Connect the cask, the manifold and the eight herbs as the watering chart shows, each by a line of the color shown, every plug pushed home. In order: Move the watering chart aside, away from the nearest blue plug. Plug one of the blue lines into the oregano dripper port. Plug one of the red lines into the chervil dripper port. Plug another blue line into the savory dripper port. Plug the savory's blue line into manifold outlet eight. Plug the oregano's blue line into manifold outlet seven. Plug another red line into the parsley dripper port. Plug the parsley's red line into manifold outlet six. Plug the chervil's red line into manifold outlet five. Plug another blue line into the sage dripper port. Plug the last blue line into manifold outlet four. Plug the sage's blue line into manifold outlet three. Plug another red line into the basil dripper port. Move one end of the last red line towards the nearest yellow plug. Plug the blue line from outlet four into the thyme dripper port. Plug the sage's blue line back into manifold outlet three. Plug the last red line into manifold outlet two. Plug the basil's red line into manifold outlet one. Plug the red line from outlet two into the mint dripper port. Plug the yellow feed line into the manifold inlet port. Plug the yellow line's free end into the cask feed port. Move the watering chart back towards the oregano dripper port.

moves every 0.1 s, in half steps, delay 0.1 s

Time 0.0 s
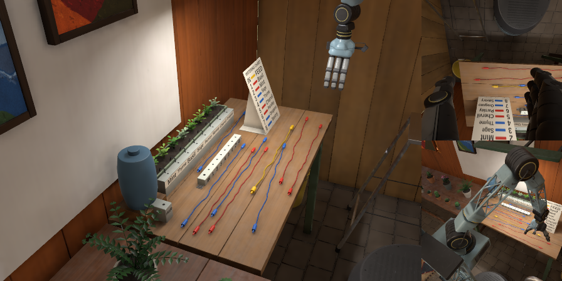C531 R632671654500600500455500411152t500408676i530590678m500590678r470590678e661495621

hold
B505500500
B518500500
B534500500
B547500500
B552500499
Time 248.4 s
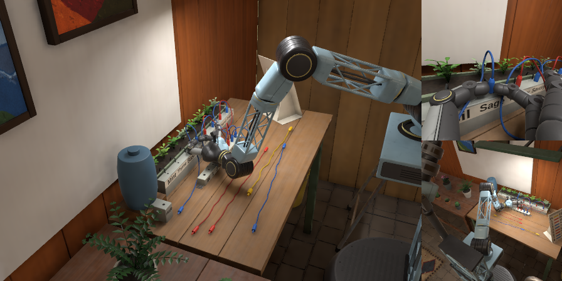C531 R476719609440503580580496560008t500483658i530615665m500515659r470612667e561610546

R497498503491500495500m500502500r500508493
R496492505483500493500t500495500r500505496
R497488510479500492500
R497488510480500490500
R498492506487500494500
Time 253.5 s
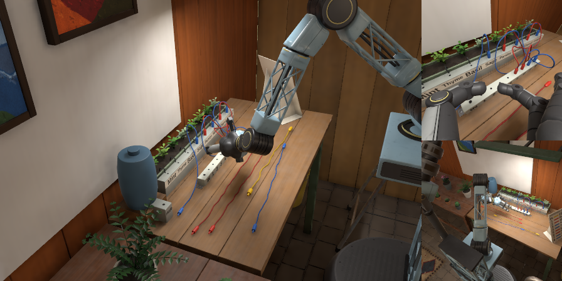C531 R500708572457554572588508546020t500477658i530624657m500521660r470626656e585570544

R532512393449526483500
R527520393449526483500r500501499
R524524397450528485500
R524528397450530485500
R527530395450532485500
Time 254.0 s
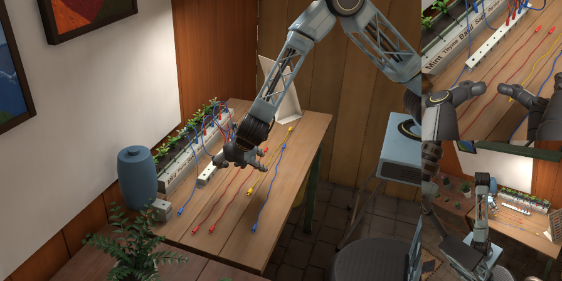C531 R510711544480585549597511520020t500477658i530624657m500521660r470623658e589566550

R530528396451534488500
R537526396453534490500
R544524392456534493500
R548526395458532494500
R544530407466526496500
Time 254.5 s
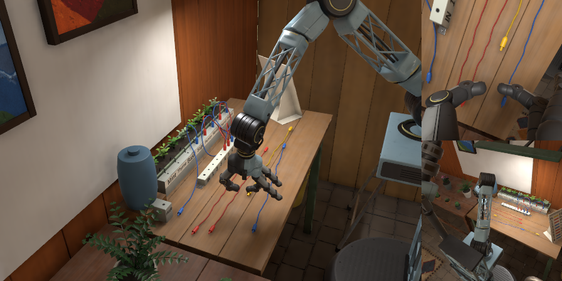C531 R519718516497599516599505487020t500477658i530624657m500521660r470623658e586570557

R537538425473520498500
R525544451482512499500
R514548475490506499500
R502532494
R501512498
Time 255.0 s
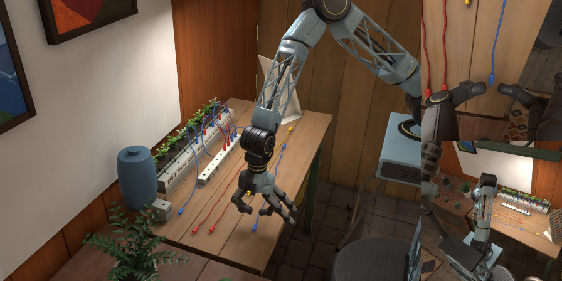C531 R527728499500600497596499472020t500477658i530624657m500521660r470623658e583574558

R500500500
hold
hold
hold
hold
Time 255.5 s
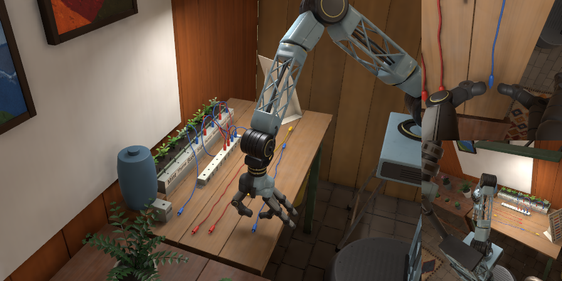C531 R527730499500600496596499472020t500477658i530624657m500521660r470623658e582575558

R498526493500508500500
R500548487500514500500
R499552489
R501538496502504501500
R502526501
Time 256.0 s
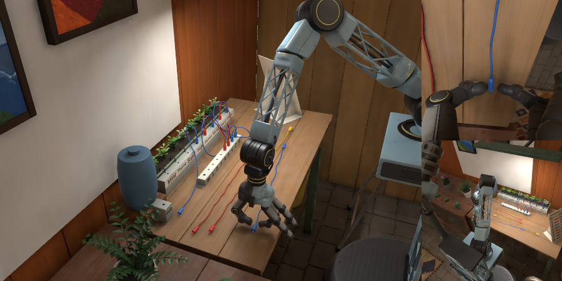C531 R527738497500600496594499466020t500477658i530624657m500521660r470623658e578579555

R502522501
R500512500
hold
Rt500499501
Rm500500501
Rt500501501m500499501
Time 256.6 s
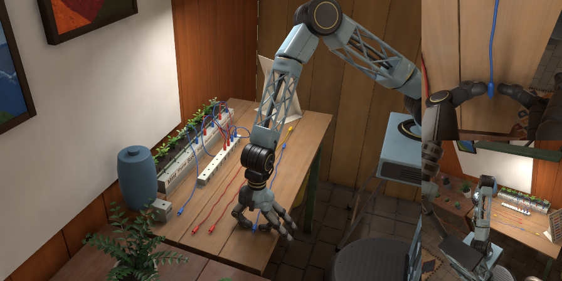C531 R527741497499600497594499465019t500478657i530624657m500520659r470623658e576581552

Rt500504501m500496501
hold
Rt500504500m500495500
Rt500503500m500495500
Rt500503500m500495500
Rt500500501m500501500
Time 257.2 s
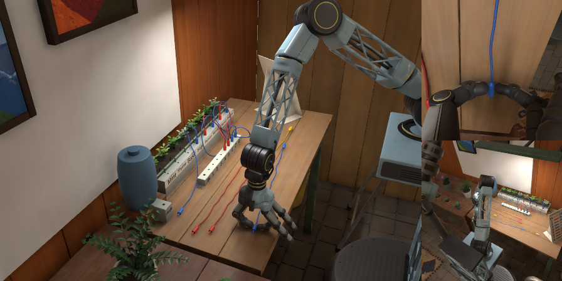C531 R527741497499600497594499465009t500482657i530624657m500515660r470623658e576581552

Rt500503498i500497503m500493496r500499500
Rt500508495i500495505m500486491r500496503
R502504501t500512493i500493506m500479488r500493506
Rt500511494i500492506m500481489r500494505
Rt500512494i500492506m500481489r500495504
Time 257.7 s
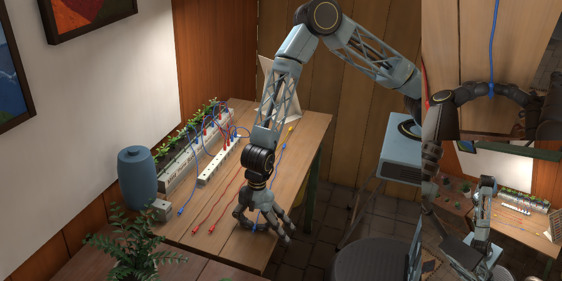C531 R527742497499600497594499465005t500484656i530619662m500512658r470615665e576582552

Ri500492506r500495503
Ri500492505r500496503
Ri500492505m500481489r500497502
Ri500492505r500495503
Ri500492505r500498501
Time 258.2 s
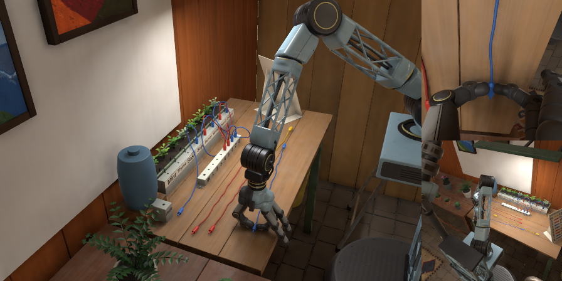C531 R527742497499600497594499465004t500484656i530607670m500512658r470609670e576582552

R502494501i500492504r500498501
R502486501i500496502r500497502
R500476500i500497501r500496502
R500468500i500497501e515480505
R500460500e519476506
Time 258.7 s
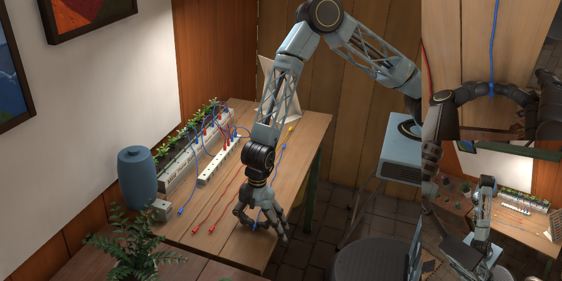C531 R527738497499600497594499465004t500484656i530598675m500512659r470603673e577580553

R500458500i500497501r500497501e521476508
R499472502e512484508
Rr500496502
Rr500496502
hold
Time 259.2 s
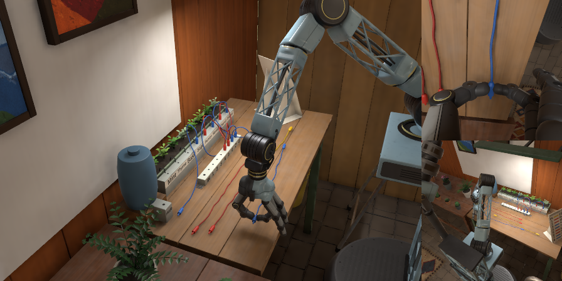C531 R527732497500600497594499465004t500484656i530594676m500512659r470598675e581575554

R500494500
R499472502502498499500
R497448510507494498500
R491442539515486498500
R480454573523480499500
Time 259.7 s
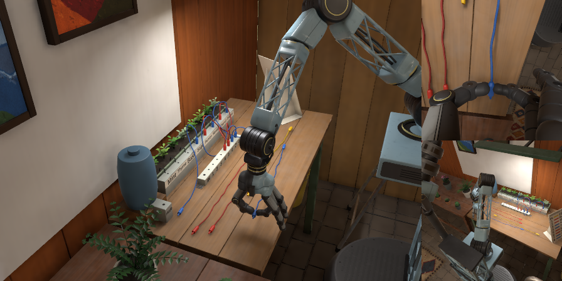C531 R527725498500600500595500468004t500484656i530594676m500512659r470596676e583573555

R474472601532474497500
R473488613538470499500
R475494614542468500500
R478494610544468500500
R481492607547468503500
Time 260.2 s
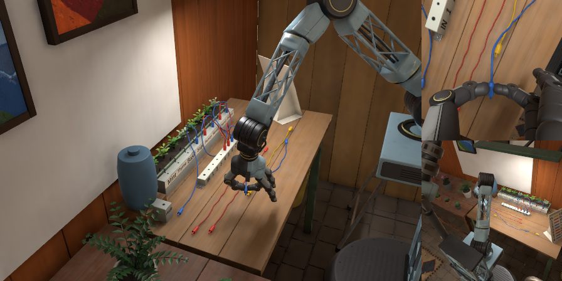C531 R521719525498596529600504493004t500484656i530594676m500512659r470596676e586569555

R484492604550468506500
R486490598552470509500
R486490596552472509500
R485492594551472511500
R487496594552472513500
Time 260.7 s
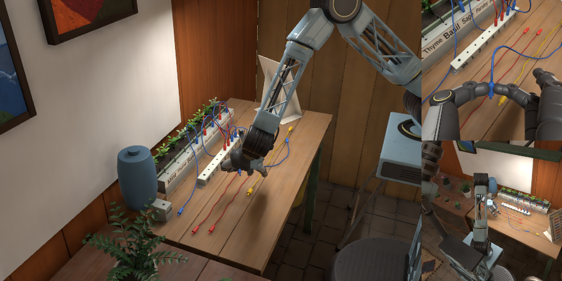C531 R516716552482576563597505522004t500484656i530594676m500512659r470596676e586569545

R487498594552474515500
R485500594551474517500
R483504593551476519500
R481510594550476521500
R478516596546476522500e443588469
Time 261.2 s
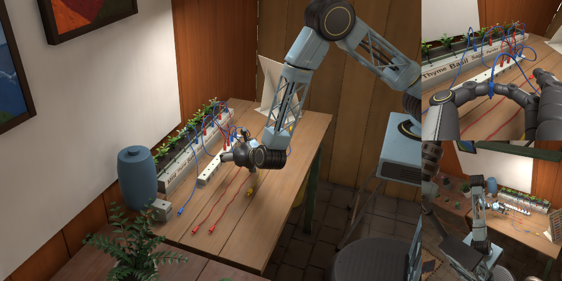C531 R512715577458540581589502545004t500484656i530594676m500512659r470596676e580577536

R474522595542478521500
R471526585534482518500
R466532571525486516500
R469532556516490511500
R476528539
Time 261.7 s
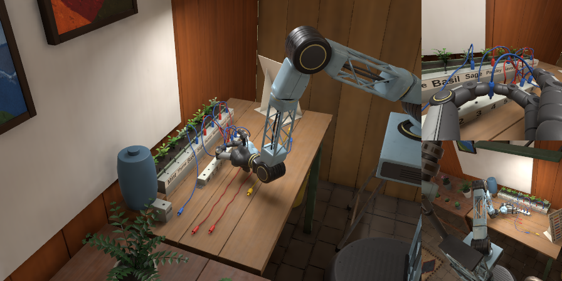C531 R504720598441508581581500559004t500484656i530594676m500512659r470596676e566599533

R487516521t500513494m500479488r500498500
R495506509
hold
hold
hold
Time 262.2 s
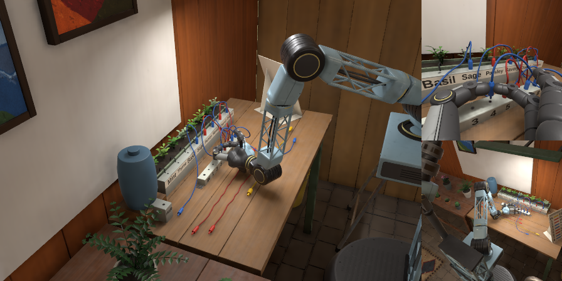C531 R501723602440506580580500560004t500485657i530594676m500512660r470594676e563606535

Rt500513492m500478486
hold
hold
hold
R500506500
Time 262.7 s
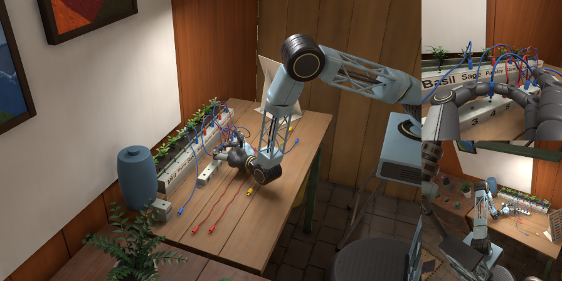C531 R501723602440506580580500560004t500485657i530594676m500512660r470594676e563606535

R498512501
R498514501
R498510501
R499508502
R499508504
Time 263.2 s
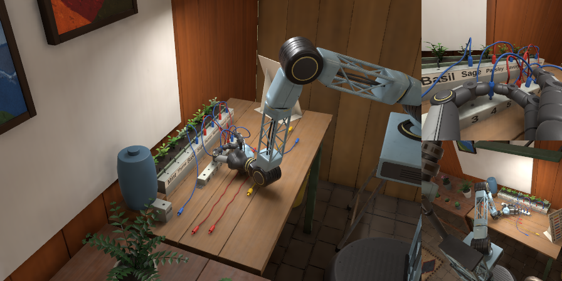C531 R501726602440506580580500560004t500485657i530594676m500512660r470594676e562608535

R499508504
R500506500
R501508498
hold
R502506501
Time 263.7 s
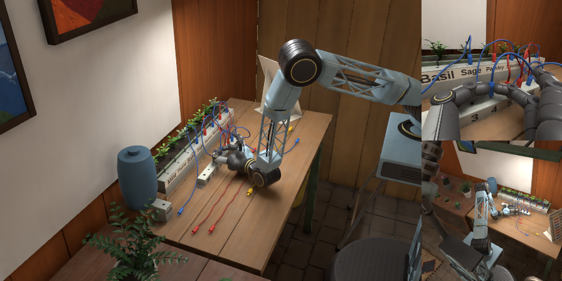C531 R501728602440506580580500560004t500485657i530594676m500512660r470594676e561610536

hold
hold
R500504500
hold
hold
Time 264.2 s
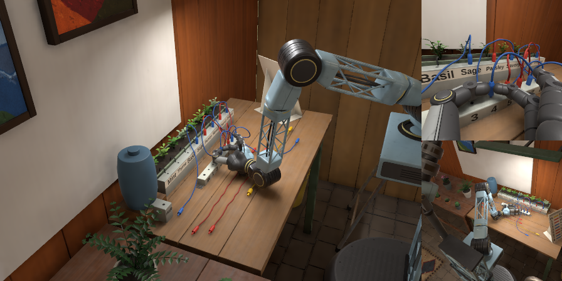C531 R501728603440506580580500560004t500485657i530594676m500512660r470594676e561610536

R500508500
R500512500
R500516500
R502518501
R502520501
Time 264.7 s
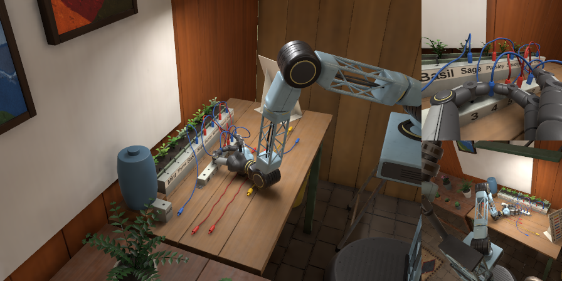C531 R501729603440506580580500560004t500485657i530594676m500512660r470594676e561611536

R500520500
hold
hold
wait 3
R500506500t500511494i500503499m500480488r500504499
R500500500t500504497i500514493m500491494r500515493
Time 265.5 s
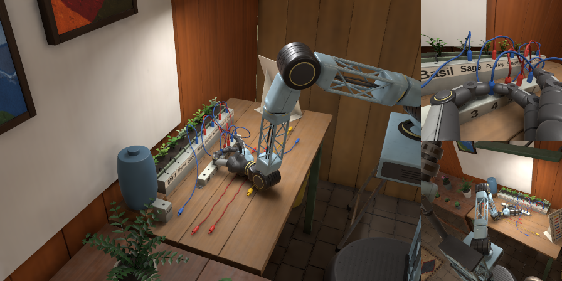C531 R501730602440506580580500560004t500485657i530594676m500512660r470594676e560612536

Rt500495500i500519489m500504499r500520488
R502498499t500492501i500521487m500508500r500523485
R513486483498502501500t500492502i500518487m500509501
R525468466493506502500t500495501i500512490r500511491
R529448444484512506500t500498500m500502500r500504496
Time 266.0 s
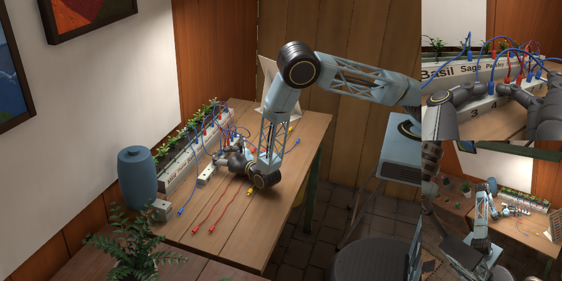C531 R502729601440507580580500560017t500479658i530618662m500519660r470621661e561611535

R524434434474518511500r500502498
R502424430466522515500m500499500
R479418436461524518500i500501500
R459420442457526519500r500504496
R449424447455526518500t500501500
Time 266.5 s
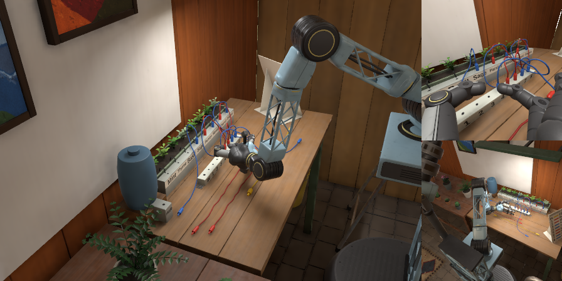C531 R505713586451520585587521545021t500477657i530625656m500521660r470622660e572588535

R443430452455526520500r500504496
R439434453454526522500r500503497
R436438454453524524500
R431442452451522523500
R424460453451522525500
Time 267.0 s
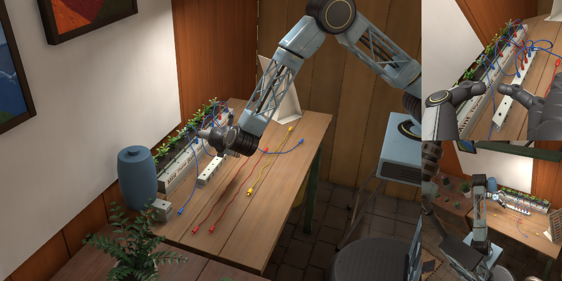C531 R490696573465546581586549510020t500477657i530625657m500521660r470621660e583573542

R417482450452520528500r500503497
R411508447454518530500e480522511
R412522439457516533500
R412522430461514534500r500503497
R413518427463512535500
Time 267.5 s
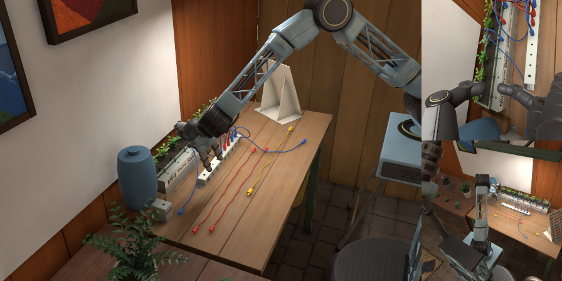C531 R469693559464567565570566471020t500477657i530625657m500521660r470620661e581576546

R420520431470508533500r500503497
R433532445479504527500r500503497
R454544466489500517500r500503497
R473548486r500503497
R490532499499498504500
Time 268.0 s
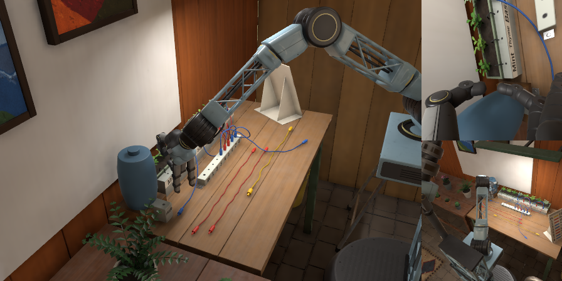C531 R450700543452570552549571450020t500477657i530625657m500521660r470617664e573586542

R496514501r500505496
R500502500
Rr500505496
Rr500505496
Rr500504496
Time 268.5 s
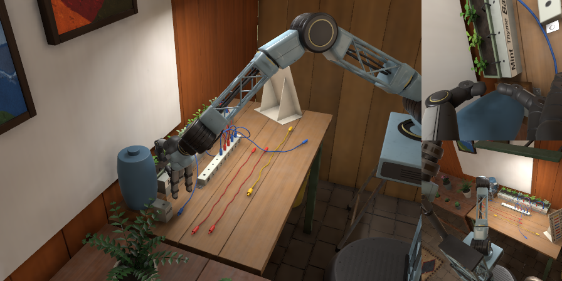C531 R448704543450570552549572450020t500477658i530625657m500521660r470620661e571589542

hold
Rr500504496
Rr500503497
hold
R500504500
R496524501r500503497
R493544502500502500500
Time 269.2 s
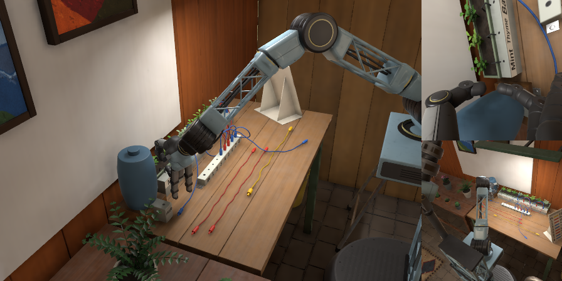C531 R448704543450570551549572450020t500477657i530625657m500521660r470620661e571589542

R491556502r500503497
R492552500r500503497
R496542499r500506494
R500534500
R500522500
